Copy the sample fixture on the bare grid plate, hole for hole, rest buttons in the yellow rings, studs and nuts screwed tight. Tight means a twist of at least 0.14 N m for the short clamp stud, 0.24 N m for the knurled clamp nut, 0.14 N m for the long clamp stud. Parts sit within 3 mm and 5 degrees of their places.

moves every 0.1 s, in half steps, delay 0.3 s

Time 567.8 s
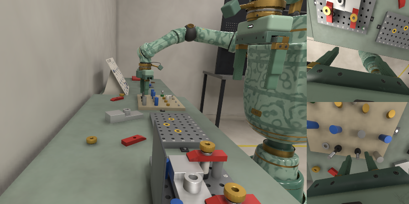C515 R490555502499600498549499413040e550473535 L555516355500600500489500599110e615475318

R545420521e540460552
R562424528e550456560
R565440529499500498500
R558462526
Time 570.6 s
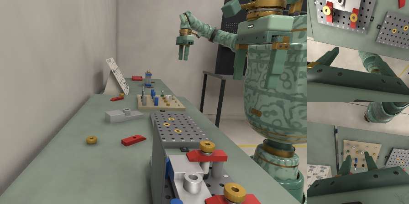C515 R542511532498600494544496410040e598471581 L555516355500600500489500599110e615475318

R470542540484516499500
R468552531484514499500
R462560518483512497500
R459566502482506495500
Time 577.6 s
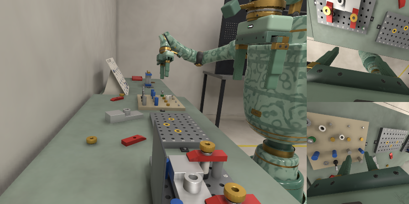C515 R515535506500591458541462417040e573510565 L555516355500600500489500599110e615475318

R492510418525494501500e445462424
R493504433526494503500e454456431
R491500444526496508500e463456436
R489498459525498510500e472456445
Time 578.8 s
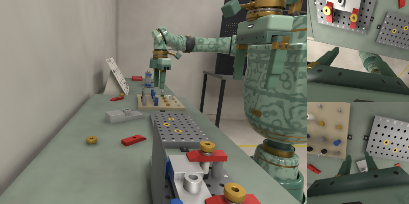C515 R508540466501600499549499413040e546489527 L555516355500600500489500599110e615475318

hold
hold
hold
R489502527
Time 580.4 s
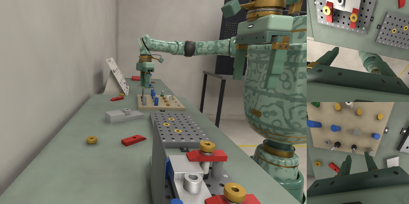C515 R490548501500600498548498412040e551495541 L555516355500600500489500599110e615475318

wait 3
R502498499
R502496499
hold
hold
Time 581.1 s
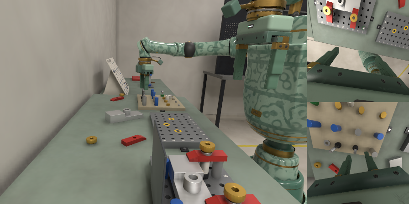C515 R490550502500600498548498412040e551497541 L555516355500600500489500599110e615475318

hold
R502518508
R501538517
R501548515
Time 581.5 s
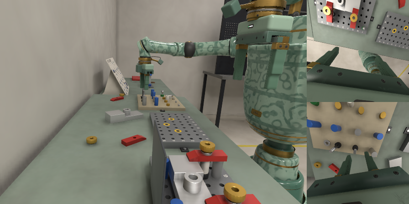C515 R490550502500600498548498412040e551497541 L555516355500600500489500599110e615475318

R501548506
R502548499
R502546499
R502536499
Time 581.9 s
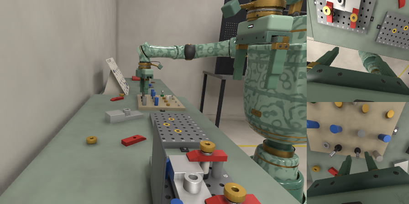C515 R490557504500600498547498412040e552500542 L555516355500600500489500599110e615475318

R501524502
R500510500
hold
hold
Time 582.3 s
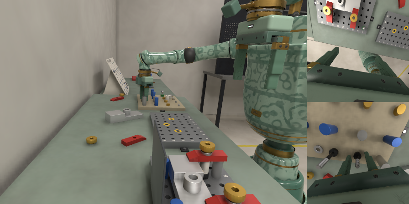C515 R490566504500600498547498412040e552505540 L555516355500600500489500599110e615475318

R502500499500500500460
hold
hold
hold
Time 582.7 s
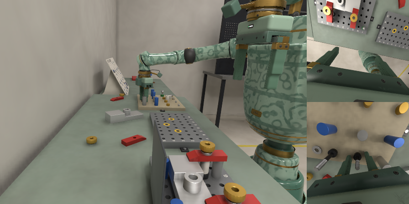C515 R490567504500600498547498412037e552505540 L555516355500600500489500599110e615475318

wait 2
R501476502e501482506
R501452502
R504426498500494500500
R514420491500488500500
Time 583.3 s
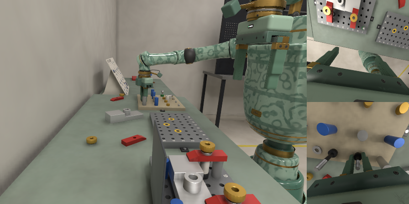C515 R490567504500600498547498412023e552505540 L555516355500600500489500599110e615475318

R533436471500478500500
R554464450500470500500
R573486430500462500500
R583498419499458498500
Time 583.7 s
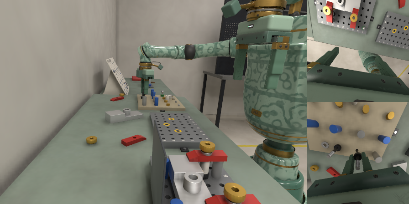C515 R491554503499600498551498414023e552499543 L555516355500600500489500599110e615475318

R592502413499456498500
R592502410499454498500
R594502409499452498500e486500471
R594502409500452500500
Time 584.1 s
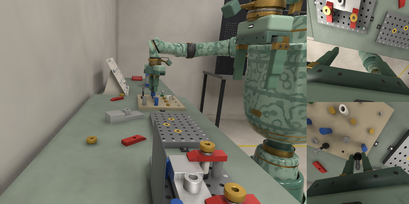C515 R504550490499600498571499430023e553498545 L555516355500600500489500599110e615475318

R594502409500454500500
R594504409499454498500
R592504413499454498500
R589504416500454500500
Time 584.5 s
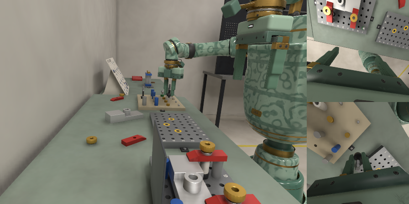C515 R523550472499600498590500457023e551498539 L555516355500600500489500599110e615475318

R580508425500460500500
R566514438500468500500
R545524459498474501500
R523530478498482501500
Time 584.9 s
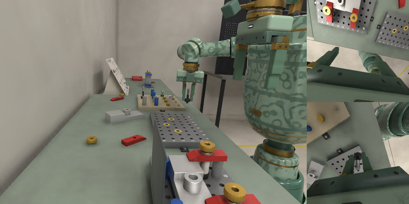C515 R542551454500600499599500489023e547500526 L555516355500600500489500599110e615475318

R512522492499490498500
hold
hold
R500498500
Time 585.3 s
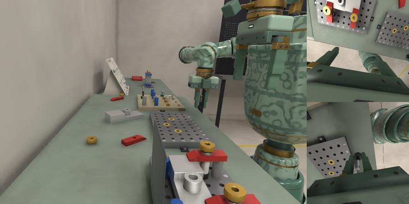C515 R552556444500600499600500508023e546504516 L555516355500600500489500599110e615475318

hold
B502503499
B507509497
B512515495
B515521493
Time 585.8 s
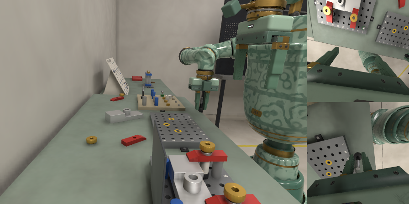C515 R552557444500600499600500510023e546505516 L555516355500600500489500599110e615475318

B519526491
B522530489
B524532489
B526534489
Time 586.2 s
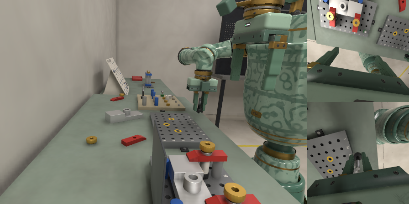C515 R549557439500600499600500509023e544505511 L550516350500600500490500600110e611475312

B526534489
B524532489
B522529490
B519525491
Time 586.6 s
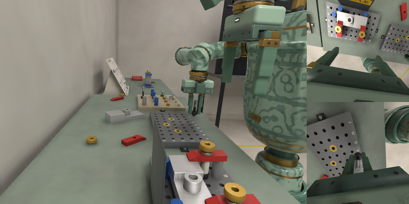C515 R542557427500600499600500505023e538505500 L540516338500600500493500600110e599475298

L501498502 B515520493
B510514495
B506508497
hold
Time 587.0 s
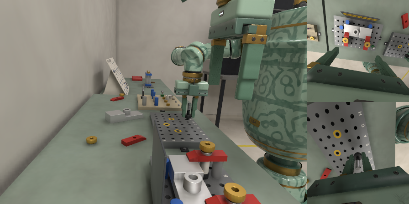C515 R534557417500600499600500502023e533505489 L530516328500600500496500600110e587475286

hold
hold
hold
R501498497
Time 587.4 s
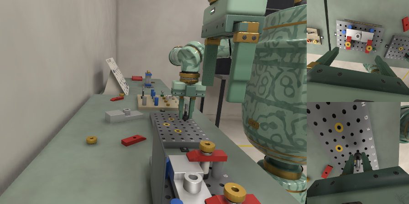C515 R531557413500600499600500501023e531505486 L526516325500600500497500600110e584475282

R504498480500498500500
R504500463503496501500
R505512460503496501500
R504524471501496502500
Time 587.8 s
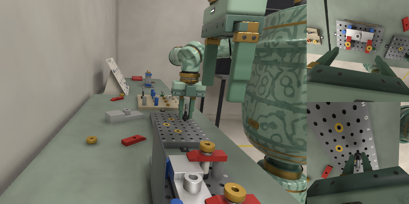C515 R531557413500600499600500501023e531505486 L526516325500600500497500600110e584475283

R503520488
hold
hold
hold
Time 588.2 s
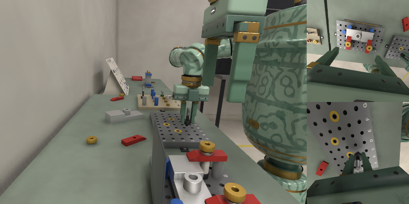C515 R532560406500600500600500504023e530507478 L527516324500600500497500600110e584475283

R500500500
R500506500499500498500
R500510500
R500510500
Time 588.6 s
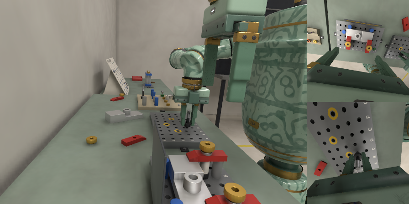C515 R532561406500600500600500505023e531508478 L527516325500600500497500600110e584475283

R501508502498500501500
R503508501
R502508499
R502506499
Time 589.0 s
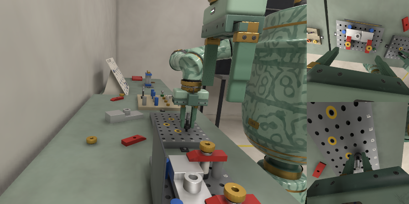C515 R532563406500600499600500505023e531509478 L527516325500600500497500600110e584475283

R500498500
hold
hold
hold
hold
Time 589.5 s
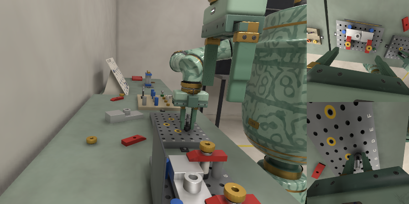C515 R532564406500600499600500505023e531511478 L527516325500600500497500600110e584475283

hold
R502498499500546500500
R502498499500592500500
R502498499500614500500
R500500500499614498500
R500500500499616498500
R500500500500614500500
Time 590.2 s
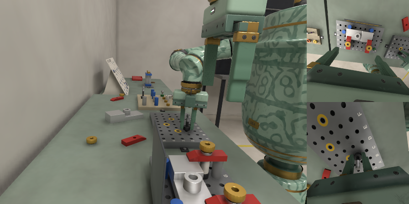C515 R532564406500600499596500473023e531508478 L527516325500600500497500600110e584475283

R500500500500616500500
R500500500500614500500
R500500500500614500500
R500500500499614498500
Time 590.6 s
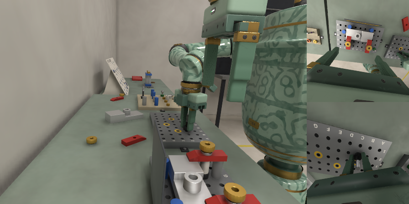C515 R532564406500600499545499411023e529502478 L527516325500600500497500600110e584475283

R500500500500614500500
R500500500500614500500
R500500500500616500500
R500500500500614500500
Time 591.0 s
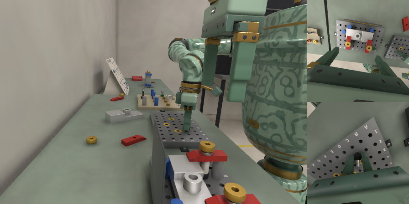C515 R532564406500600499464499407023e528496477 L527516325500600500497500600110e584475283

R500500500500614500500
R500500500500614500500
R498500501500616500500
R498500501500614500500
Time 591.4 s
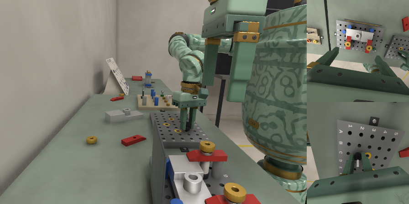C515 R532564406500600499407500464023e528490475 L527516325500600500497500600110e584475283

R498500501500614500500
R498500501500614500500
R498500501500616500500
R499500503500616500500e503474492
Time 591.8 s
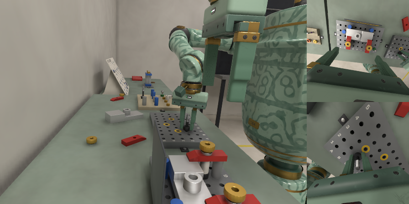C515 R532564406500600499411501545023e528484473 L527516325500600500497500600110e584475283

R499500503500614500500
R497500504500614500500
R497500504500616500500
R497500504500612500500
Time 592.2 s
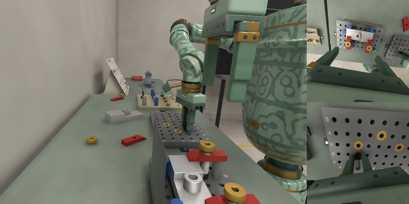C515 R533564405500600499473501596023e528478470 L527516325500600500497500600110e584475283

R497500504500602500500
R497500504501588502500
R497500504501572502510e519446460 Le499500498
R497500504501544502500e520448462
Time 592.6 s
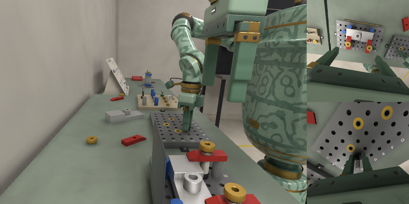C515 R533564405501600499552501585023e530472467 L527516325500600500497500600110e584475283

hold
R503498501
R501498502500488500500
R501498502500448500500
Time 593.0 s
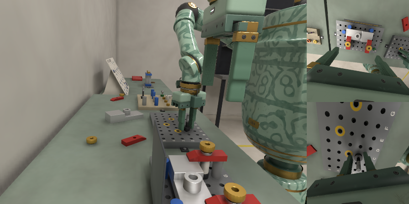C515 R532565406500600499587501549033e533463461 L526516325500600500497500600110e584475283

R502500499500408500500
R500500500500390500500
R500500500500386500500
R500500500500386500500
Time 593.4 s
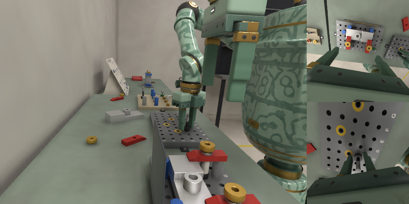C515 R532564406500600499580501560033e532464462 L527516325500600500497500600110e584475283

R502500499500384500500
R502500499500386500500
R502500499500386500500
R502500499500386500500
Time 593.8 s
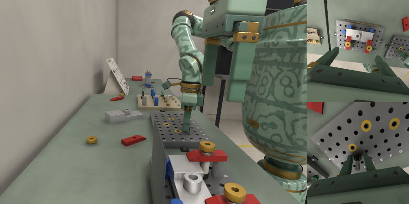C515 R532564406500600498510501599033e530471467 L527516325500600500497500600110e584475283

R502500499500386500500
R501500502500386500500
R503500501501386502500
R502498499498384501500
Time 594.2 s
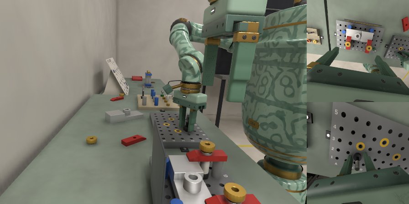C515 R532565406501600499433502575033e528478471 L527516325500600500497500600110e584475283

R502498499500386500500
R500500500500386500500
R502500499500386500500
R502500499498386501500
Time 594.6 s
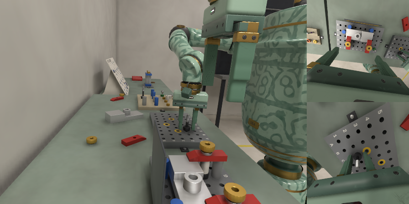C515 R532564406501600499400501501033e528485474 L527516325500600500497500600110e584475283

R500500500498386501500
R501500502501386502500
R502500499501388502500
R502498499500386500500
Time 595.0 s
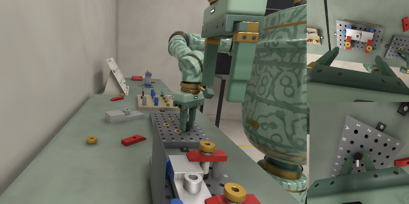C515 R532564406501600499432500427033e528491476 L527516325500600500497500600110e584475283

R500498500500384500500
R500500500498386501500
R502500499498386501500
R503500501500386500500
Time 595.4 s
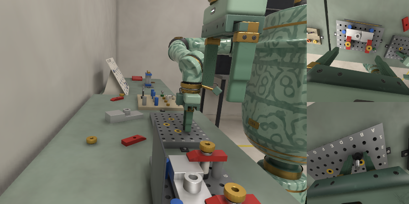C515 R532564406501600499508499400033e528496477 L527516325500600500497500600110e584475283

R503500501500384500500
R500500500500386500500
R500498500498396501500
R502500499500438500500
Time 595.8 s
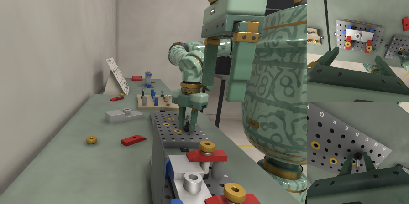C515 R532564406501600499580499439033e529502478 L527516325500600500497500600110e584475283

R502500499500476500500
hold
hold
R501498502500500500467
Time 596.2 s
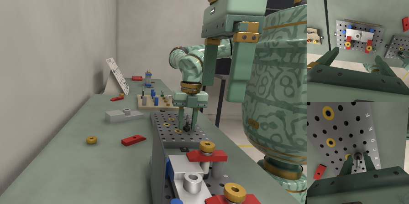C515 R532565406501600499600499503033e530506478 L527516325500600500497500600110e584475283

hold
hold
hold
R500498500500512500500
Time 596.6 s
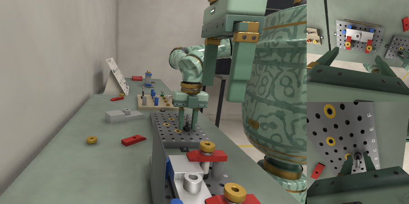C515 R532565406501600499600499505023e530507478 L527516325500600500497500600110e584475283

R500498500500552500500
R501500502500592500500
R501500502500612500500
R501500502500612500500
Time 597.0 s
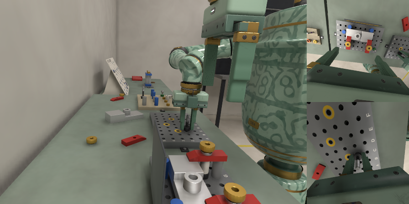C515 R532565406501600499600499498023e530506478 L527516325500600500497500600110e584475283

R501500502500614500500
R501500502500614500500
R501500502502616499500
R501500502502616499500
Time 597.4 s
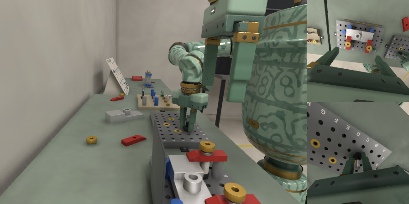C515 R532565406500600499569499427023e529501478 L527516325500600500497500600110e584475283

R503500501500614500500
R503500501500614500500
R501500502500616500500
R500500500500616500500
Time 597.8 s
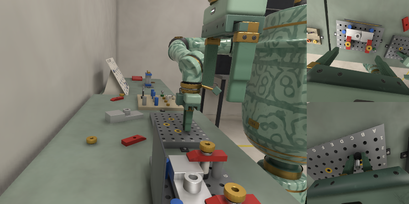C515 R532565406500600499493499400023e528495477 L527516325500600500497500600110e584475283

R500500500499616498500
R500500500499614498500
R500500500500612500500
R500500500502614499500
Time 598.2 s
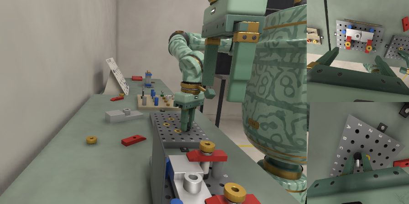C515 R532565406500600499421499439023e528490475 L527516325500600500497500600110e584475283

R500500500502614499500
R498500501500616500500
R498500501500616500500
R498500501500614500500
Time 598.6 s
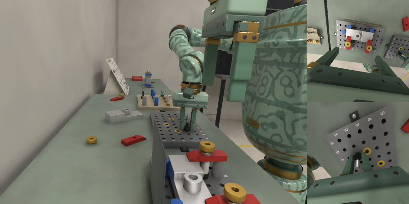C515 R532565406500600499401501517023e528484473 L527516325500600500497500600110e584475283

R498500501500616500500
R496500502500616500500
R496500502500614500500
R496500502500616500500
